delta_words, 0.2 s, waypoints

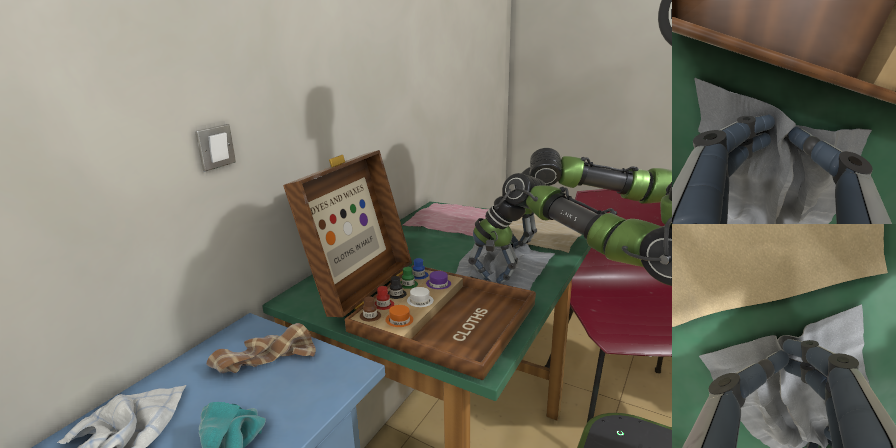R 457 544 1206, 0 100 0, 63 0 -77, 0, tips 0 -4 142, 12 8 145, -12 6 145. L 342 562 1051, 2 100 -1, -89 2 45, 16, tips 0 14 142, 12 -18 145, -12 -21 145. Base. Camera 1357, -3 34 94, 100 10 0

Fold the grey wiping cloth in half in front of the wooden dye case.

R left 1t500512494i500487494m500489495 L left 1 down 4 tipaway 0 close 16t500489496i500512497m500516496 B500500500
